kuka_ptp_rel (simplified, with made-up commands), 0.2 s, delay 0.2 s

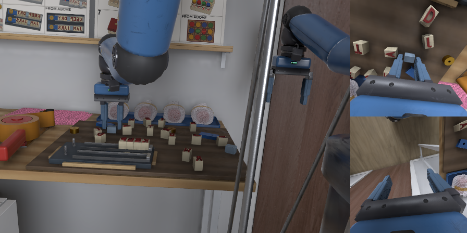R joints -14 27 85 0 -113 14, 571 -93 137, 0 0 -100, 0 100 0, 94. L joints 24 21 76 0 -97 -17, 526 413 34, 1 0 -100, -13 99 0, 33. Torso joints 773. Base. Camera -300 190 288, 97 4 -25, 6 -100 6

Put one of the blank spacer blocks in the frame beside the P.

L: PTP_REL {A1 0.02, A2 -0.09, A3 0.40, A4 0.00, A5 -0.32, A6 -0.02}
L: GRIP(13.0)
